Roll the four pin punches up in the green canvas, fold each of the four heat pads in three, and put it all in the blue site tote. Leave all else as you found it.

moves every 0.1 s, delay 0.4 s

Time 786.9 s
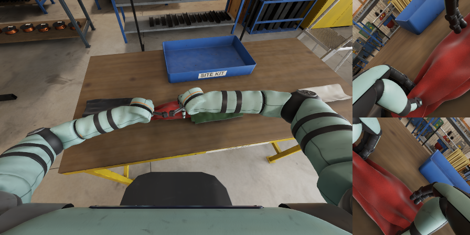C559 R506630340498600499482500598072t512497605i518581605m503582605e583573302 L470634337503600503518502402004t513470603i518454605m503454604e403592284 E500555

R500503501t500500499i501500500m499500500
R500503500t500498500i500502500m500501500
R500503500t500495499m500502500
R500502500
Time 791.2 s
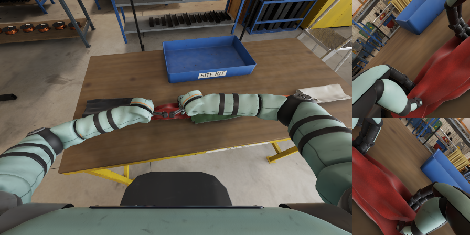C559 R506634343497600501482498598030t513519605i517561606m503563605e583576301 L470634338503600503518502402004t513470603i518454605m503454604e403592284 E500555

Rt500504500i500493499m500495500
R500502499t500504500i500494500m500496501
Rt500505500i500495500m500496501
Rt500506500i500494500m500495500
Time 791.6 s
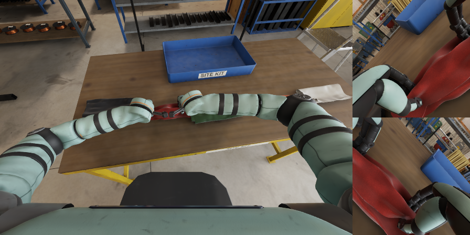C559 R505634343497600501482498598021t513522605i518555606m503557605e582576301 L470634338503600503518502402004t513470603i518454605m503454604e403592284 E500555

R501502499t500507500i500493500m500494500
Rt500508499i500492499m500499499
Rt500503499i500492499
R500502499t500511497i500491497m500497499
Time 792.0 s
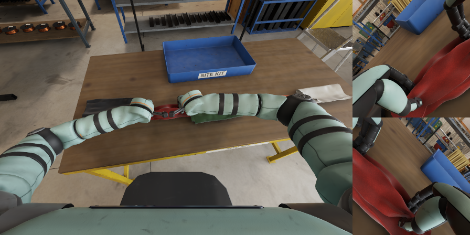C559 R505634343497600501482499598014t513525605i518551606m504553606e582576301 L470634338503600503518502402004t513470603i518454605m503454604e403592284 E500555

Rt501517494i499488495m500494498
Rt501522492i499486494m500493498
hold
R501502500t501519493i498488495
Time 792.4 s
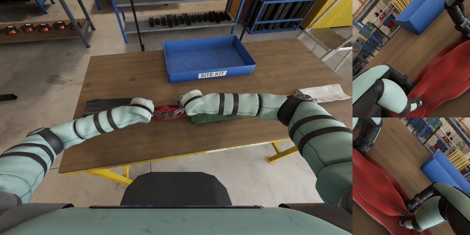C559 R505634343497600501482499598010t513526606i518547607m504551605e582576301 L470634338503600503518502402004t513470603i518454605m503454604e403592284 E500555

Ri497489495
hold
hold
hold
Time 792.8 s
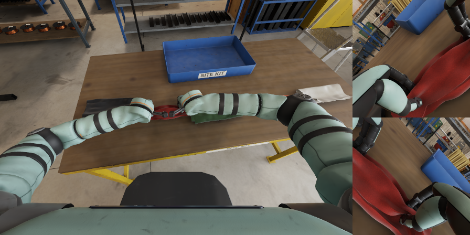C559 R505634343497600501482499598003t513529605i520544606m503547604e582576301 L470634338503600503518502402004t513470603i518454605m503454604e403592285 E500555

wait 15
R501500499 L500502499
R501498499 L500501499
R500497500 L500498499
R499494500 L499496499
R498492499 L499494498
R498491498 L498491498
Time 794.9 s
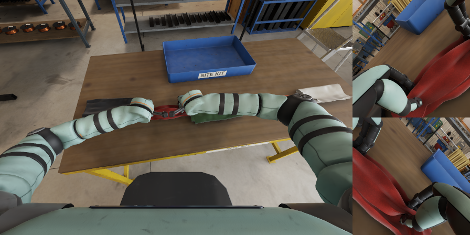C559 R506634343497600500482499598003t513530605i519544606m503547604e583576301 L470634338503600503518502402003t513470603i518454605m503454604e403592284 E500555

R498490497 L498490498
R498489498 L498489499
R498488499 L498488499
R498489499 L498489499
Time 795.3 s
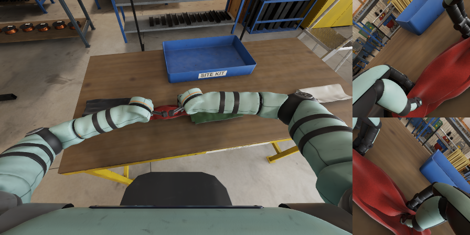C559 R505631342497600500482499598002t513530605i519544606m503546604e582575301 L470632337503600503518502402002t513470603i518454604m503454604e403592284 E500555

R499490499 L499490498
R499491499 L500491499
R500494499 L500494499
hold
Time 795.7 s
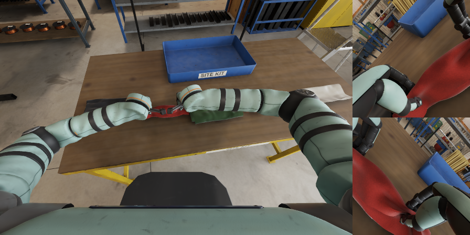C559 R504627342497600500482499598002t513530605i519544606m503546604e582573302 L469628337503600503518502402002t513470603i518454604m503455604e402591284 E500555

hold
hold
hold
R500492499501500501500 L500491500500502500500
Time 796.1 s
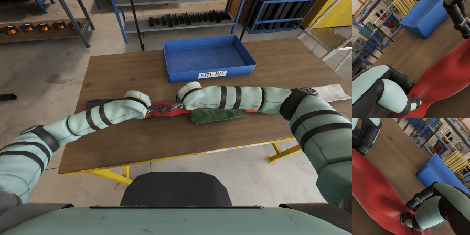C559 R504624342497600500482499598002t513530605i519544606m503546604e582572303 L468625337503600503518502402002t513470603i518454604m503455604e402590285 E500555

R500484500502500501500 L500483502501504500500
R501478501 L499477504501505500500
R501476503501499501500 L499475506501506500500
R501478505502500501500 L500477509501506500500
R503482507 L501481511500505500500e498485510
R506484509501501500500 L504483514500505500500
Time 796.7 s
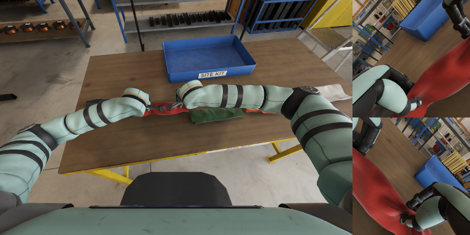C559 R504621342496600502482498598002t513530605i519544606m503546604e583570303 L468622337503600503515503401002t513470603i518454604m503455604e401588285 E500555

R508484511501502500500e503487502 L507484516501505500500
R510485514500503500500 L511485518501505500500
R513487516500504500500 L513486520501504500500
R515488518501504500500 L515488523501504500500
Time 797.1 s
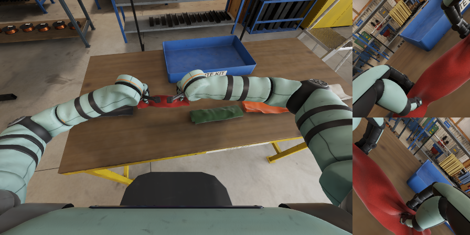C559 R504612345496600504482495598002t513530605i519544606m503546604e584566304 L468612341504600504506503400002t513470603i518454604m503455604e399582289 E500555

R516490520501505500500 L516490525501503500500
R516493520501505500500 L516493524501502500500
R514495517500504500500 L514495521501502500500
R511496512500504500500 L511496516
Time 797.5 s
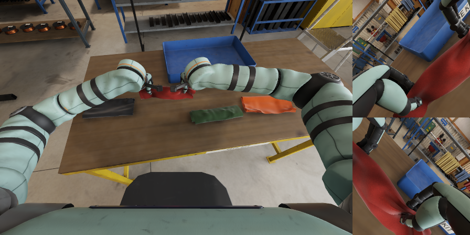C559 R509607351496600504486495599002t513530605i519544606m503546604e586561305 L472607350503600504499504400002t513470603i518454604m503455604e403578294 E500555

R508497508501503500500 L508497510
R504498504 L504498504
hold
L500499499
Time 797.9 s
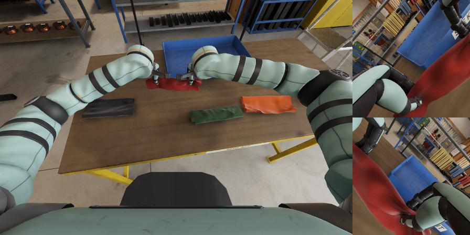C559 R515604360496600505493495600002t513530605i519544606m503546604e588559304 L479604361503600504495504400002t513470603i518454604m503455604e412575300 E500555

hold
hold
hold
B501497502
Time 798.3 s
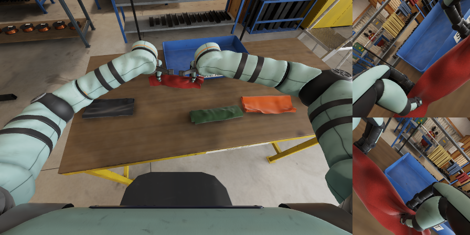C559 R517604363496600506496494600002t513530605i519544606m503546604e588559304 L481604364503600505495505400002t513470603i518454604m503455604e415575301 E500555

B505487507
B510474513
B515463519
B519454523
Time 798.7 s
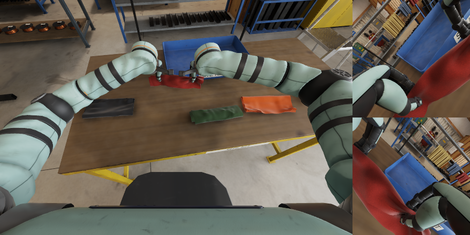C559 R518604363496600506496494600002t513530605i519544606m503546604e588559304 L481604364504600505495505400002t513470603i518454604m503455604e415575301 E500555

B521448526
B521447527
B520450526
B518456522
